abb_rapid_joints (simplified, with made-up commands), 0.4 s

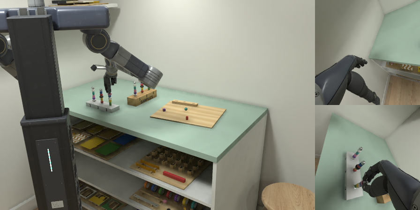R joints 78 50 -98 107 36 -60 23, 472 -246 123, 1 0 -100, 98 18 0, 7, tips 15 36 124, 23 56 125, 6 59 126, -10 43 56, -22 41 52. L joints -44 40 52 112 -24 -98 -24, 495 182 246, 0 0 -100, -100 0 0, 96, tips 15 12 123, 21 -106 124, 4 -106 125, -13 -107 122, -28 -104 102. Torso joints 662. Base. Camera -1255 -245 683, 92 -15 -36, -17 -98 -2
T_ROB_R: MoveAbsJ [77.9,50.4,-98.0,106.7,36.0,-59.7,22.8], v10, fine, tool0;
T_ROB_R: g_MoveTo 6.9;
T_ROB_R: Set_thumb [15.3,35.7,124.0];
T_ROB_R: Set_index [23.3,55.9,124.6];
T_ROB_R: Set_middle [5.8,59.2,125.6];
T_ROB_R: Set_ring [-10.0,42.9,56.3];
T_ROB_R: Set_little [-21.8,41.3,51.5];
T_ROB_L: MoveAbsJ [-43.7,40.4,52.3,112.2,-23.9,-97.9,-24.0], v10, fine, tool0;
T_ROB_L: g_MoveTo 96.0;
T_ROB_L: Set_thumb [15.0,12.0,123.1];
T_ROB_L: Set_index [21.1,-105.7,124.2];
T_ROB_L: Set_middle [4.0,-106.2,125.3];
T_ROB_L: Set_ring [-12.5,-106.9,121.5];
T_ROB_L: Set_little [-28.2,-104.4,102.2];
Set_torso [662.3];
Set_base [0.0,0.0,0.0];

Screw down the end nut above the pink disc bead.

T_ROB_R: MoveAbsJ [75.9,46.2,-96.9,108.5,24.9,-67.1,36.1], v50, fine, tool0;
T_ROB_R: g_MoveTo 0.0;
T_ROB_R: Set_thumb [16.7,42.7,121.9];
T_ROB_R: Set_index [23.3,55.8,123.8];
T_ROB_R: Set_middle [5.7,53.4,122.7];
T_ROB_R: Set_ring [-10.2,43.2,56.1];
T_ROB_R: Set_little [-21.1,40.5,52.2];
T_ROB_L: MoveAbsJ [-43.6,40.5,52.3,112.2,-24.0,-98.0,-24.1], v10, fine, tool0;
Set_torso [661.5];
Set_base [0.1,0.0,0.0];
